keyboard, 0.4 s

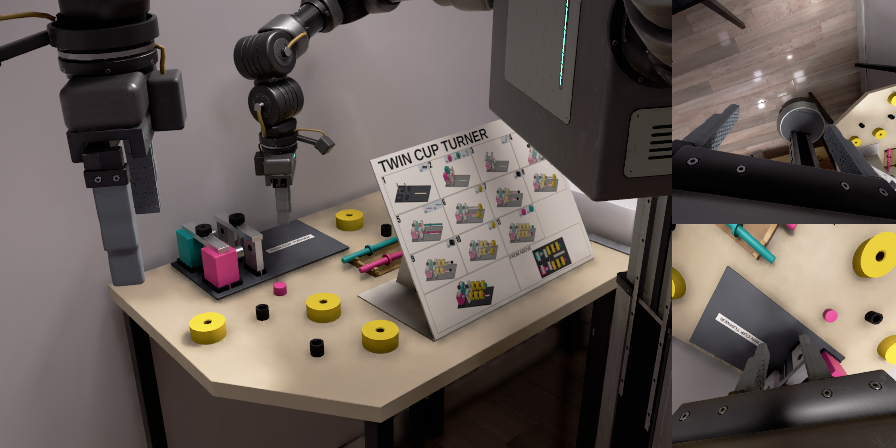R -116 549 1252, 0 100 0, -2 0 -100, 40. L -155 228 499, 0 100 0, -12 0 99, 110. Camera 668, -2 42 91, 100 4 0

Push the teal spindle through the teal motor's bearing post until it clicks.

R> d98 f32 w22 q23
